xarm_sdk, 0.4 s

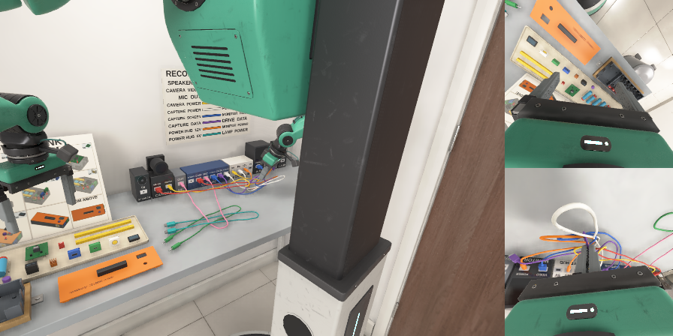R 413 -391 71, 39 13 -91, -32 95 0, 3. L 367 341 212, 0 0 -100, -41 91 0, 110. Base. Camera -291 397 548, 64 -66 -39, -70 -71 5
right.set_servo_cartesian([413.2, -390.7, 71.5, 179.7, 24.2, -161.7])
right.set_gripper_position(20)
left.set_servo_cartesian([367.4, 341.2, 212.2, 179.9, 0.2, -156.0])
left.set_gripper_position(850)
base.move(0.0, 0.0, 0.0)

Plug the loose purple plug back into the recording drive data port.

right.set_servo_cartesian([412.2, -376.1, 75.2, 179.7, 20.3, -178.7])
right.set_gripper_position(0)
left.set_servo_cartesian([367.8, 341.0, 212.2, 179.9, 0.1, -156.0])
base.move(0.1, 0.0, 0.0)
